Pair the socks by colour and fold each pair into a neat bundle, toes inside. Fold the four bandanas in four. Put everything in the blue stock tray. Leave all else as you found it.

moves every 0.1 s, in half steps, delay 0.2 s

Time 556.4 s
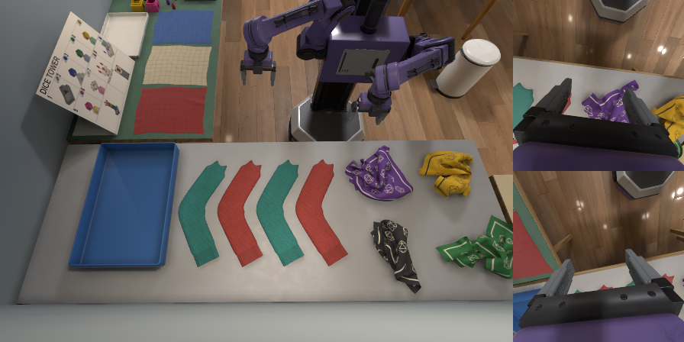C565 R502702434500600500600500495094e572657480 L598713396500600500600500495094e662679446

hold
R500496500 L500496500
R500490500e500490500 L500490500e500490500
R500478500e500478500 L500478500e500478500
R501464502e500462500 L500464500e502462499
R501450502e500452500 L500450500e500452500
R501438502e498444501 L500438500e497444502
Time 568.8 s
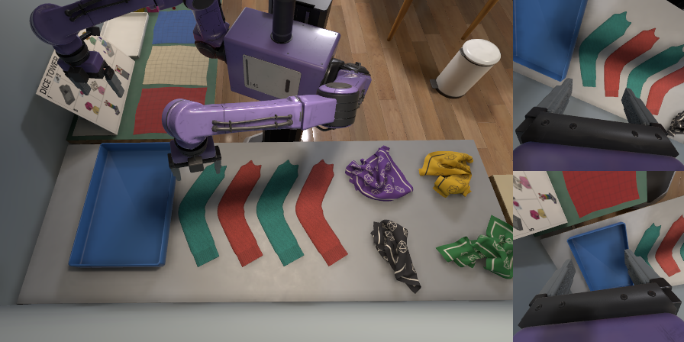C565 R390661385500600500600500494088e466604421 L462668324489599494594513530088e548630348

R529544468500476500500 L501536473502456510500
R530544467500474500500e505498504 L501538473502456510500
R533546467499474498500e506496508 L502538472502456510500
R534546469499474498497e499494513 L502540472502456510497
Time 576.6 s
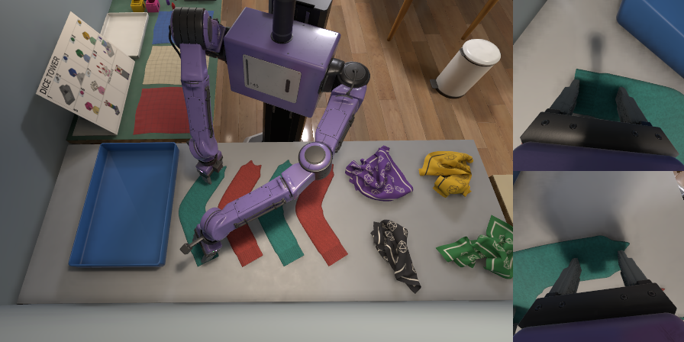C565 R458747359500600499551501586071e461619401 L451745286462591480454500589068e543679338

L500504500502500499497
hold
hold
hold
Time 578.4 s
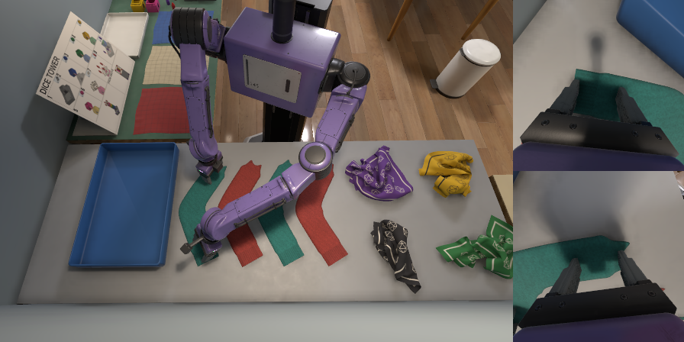C565 R458747359500600500551500586071e461619401 L451745287462591480454500589071e543679338

L499504498500500500497
R499506498502500499494 L498504501500500500490
R497506495 L496504505
R495506493502500499491 L496504508500500500493
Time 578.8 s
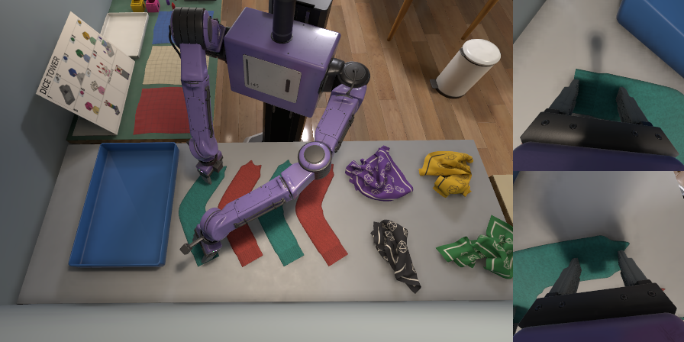C565 R458747359500600499551501586062e461619401 L451745287463591480454500589061e543679339

R493506490 L494504509
R493506490500500500493 L494504509500500500492
R491506487 L492504510
R492506488500500500492 L492504510500500500492
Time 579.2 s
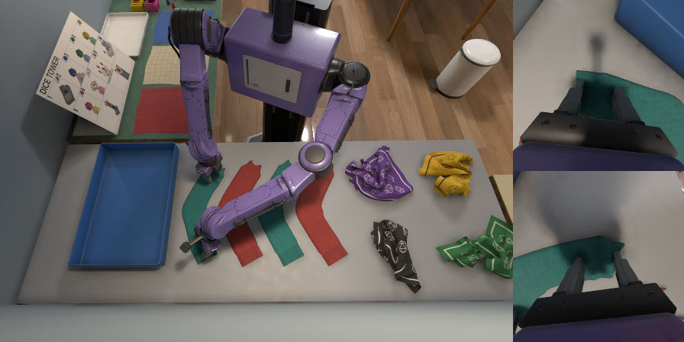C565 R457747358500600500551500586046e460620400 L451745288463591480454500589046e543679338

R492506488 L492504510
R492506488500500500493 L492504510500500500492
R492506488 L492504510
R492506488500500500492 L492504510502500499493
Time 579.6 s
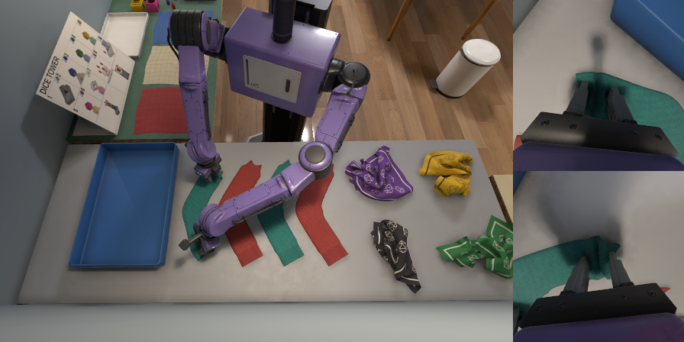C565 R456747356500600500551500586031e460620400 L450745290463591480454500589030e543678338

R492506488 L492504510
R492506488502500499492 L492504510502500499491
R492506488 L492504510500500500500
R494506487500502500494 L494504509500500500494
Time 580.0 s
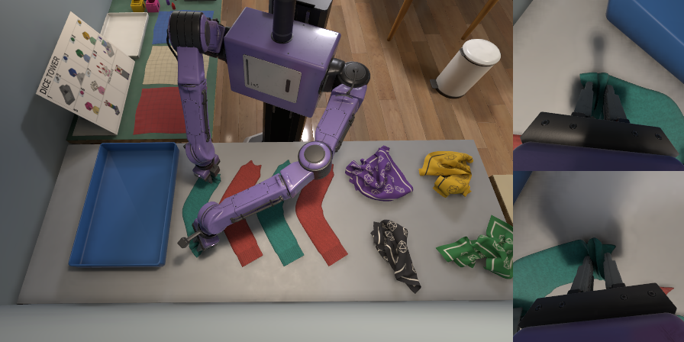C565 R455747355500600500551500586015e459621399 L449745291463591480454500589014e542678339

R494506487 L494504509
R492506488500500500495 L494504509500500500495
R492506488 L492504510
R492506488 L492504510
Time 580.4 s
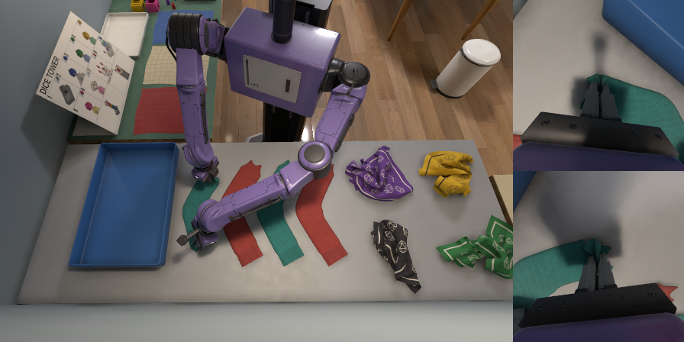C565 R454747353500600500551500586005e458621399 L448745293463591480454500589005e542678338

hold
hold
hold
R499504498
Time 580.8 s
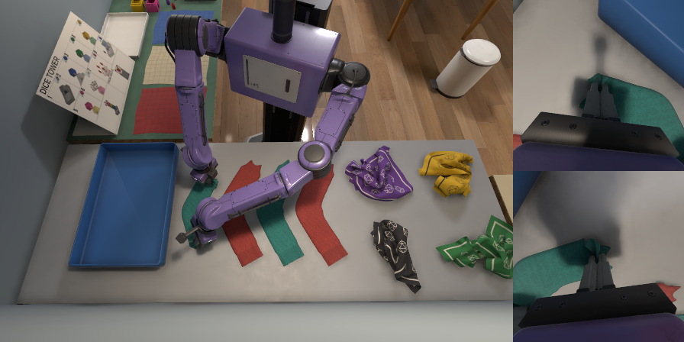C565 R454747352500600500551500586005e458622398 L447745294463591480454501589005e542678338

L500502500
R502498499 L502496499
R504488499 L504488499
R509474499 L510474500
R513460501 L514460503
R518448502 L518446502
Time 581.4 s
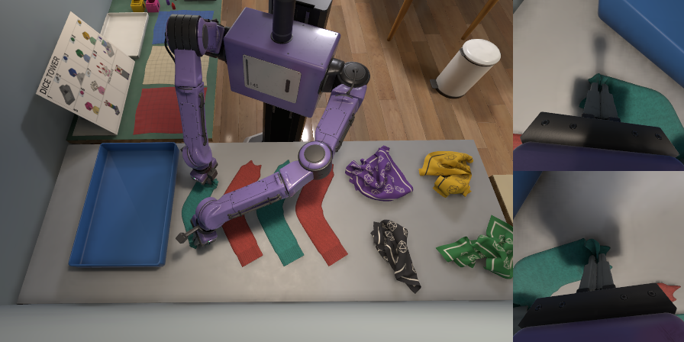C565 R454746352500600500551500586005e458621399 L447744294463591480454500589005e544677338

R521442502 L520440501
R520444501e503470532 L518442502
R516450501e498474528 L516452501
R510468500e496484519 L510468500
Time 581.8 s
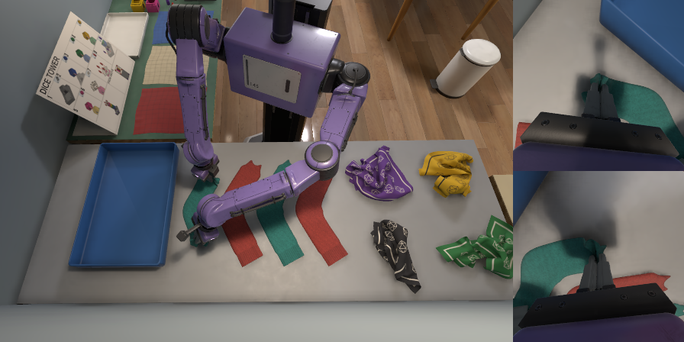C565 R457738352500600499551501586005e460616404 L450736294463591480454501589005e548671335

Re498492508 L506484501
hold
R502498499
hold
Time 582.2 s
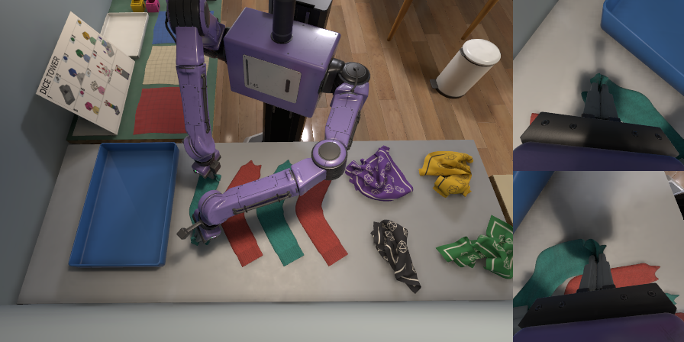C565 R458732352500600500551500586005e460614407 L452731294463591480454500589005e550669335

hold
R510488500 L510488500
R520474501 L522474500
R537456501e505482525 L538454498
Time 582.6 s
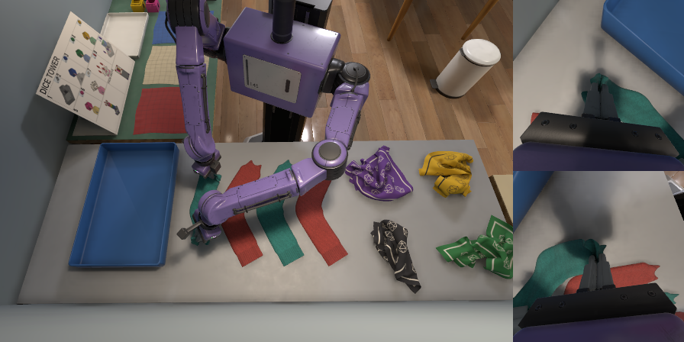C565 R459732352500600500551500586005e460613407 L452731294463591480454500589005e550669335

R552442501e503478532 L552442501
R563440500e497478531 L563438500
R570444500e504482527 L572444501
R576460501e502490513 L579460501
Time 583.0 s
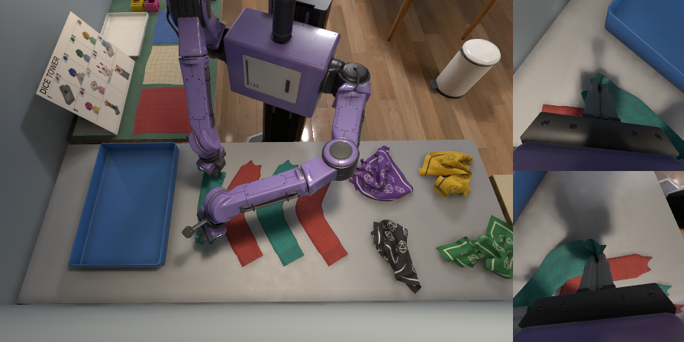C565 R466724352500600500551500586005e461610412 L459722294463590480454501589005e559664332

R580476500e508498504 L583476501
R584490502e505504494 L588492500
R587498503e504510485 L590498501
R590500503e501514480 L593502501
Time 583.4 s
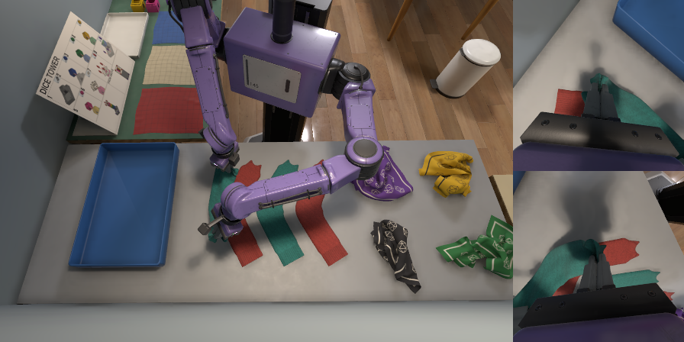C565 R479719352500600500551500586005e462609413 L472717294462590480454501589005e573660331

R592500502e500518476 L594502503
R594502503e503520473 L597502503
R597502503e515522473 L600504504
R596504504e518524470 L599504502
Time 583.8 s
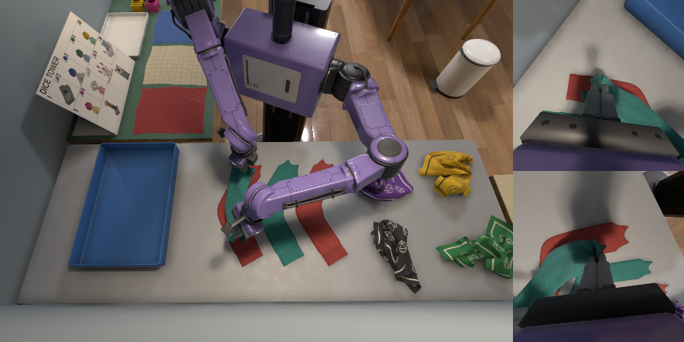C565 R493719352500600500551500586005e463611410 L487717294462590480454500589005e587660332

R593504504e516526470 L594506503
R578504504e508526470 L580506503
R561506504e502524472 L563506503
R537504501e499516481 L538504503
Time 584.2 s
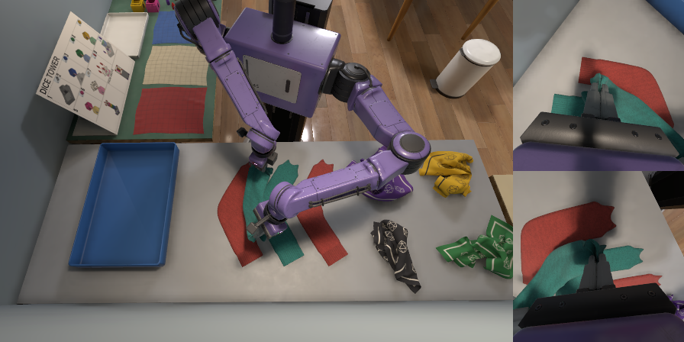C565 R509720353500600500551500586005e465615405 L503718295462590480454500589005e601661336

R517502500
hold
hold
hold
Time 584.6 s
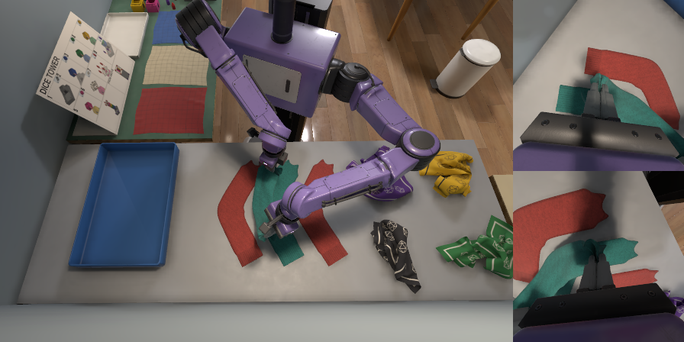C565 R513720353500600500551500586005e465617403 L508718295463591480454500589005e606661338

hold
Re487508492
Re461522479 L500500500
Re436538464
R500500500e423552456
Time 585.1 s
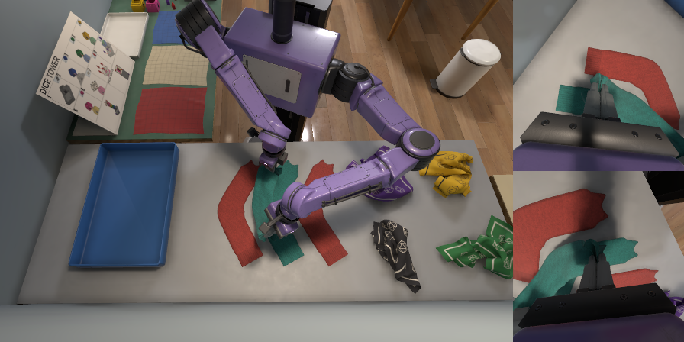C565 R513720353500600500551500586005e464618402 L508718295463591480454500589005e606661338

Re420564455
R500500500e423574456
Re428584460
Re435590462
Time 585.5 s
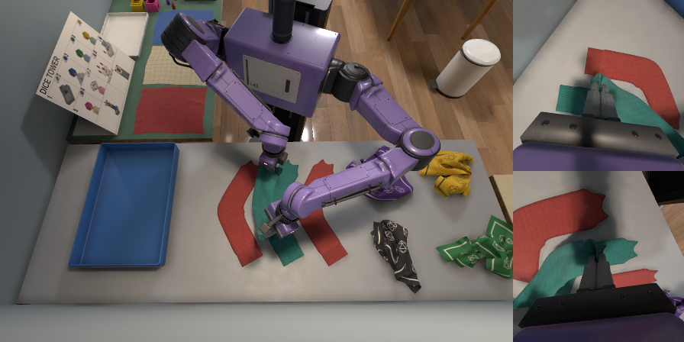C565 R513720353500600500551500586005e451627395 L508718295463591480454500589005e606661338

Re442598465
R499504498e455592470 L500502500
R502512499e475568478 L503512501
R504524499e493544486 L506524501
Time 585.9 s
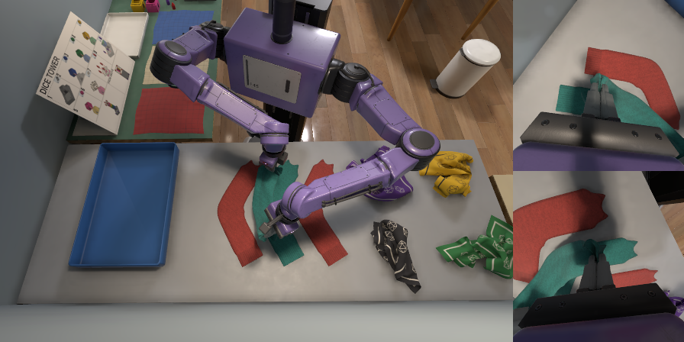C565 R513720353500600500551500586005e441642389 L508718295463591480454500589005e606661338

R510536500e506528488 L510536500
R516548501e513528486 L514546500
R519554499e519530485 L519554499
R522556500e523532484 L523558498
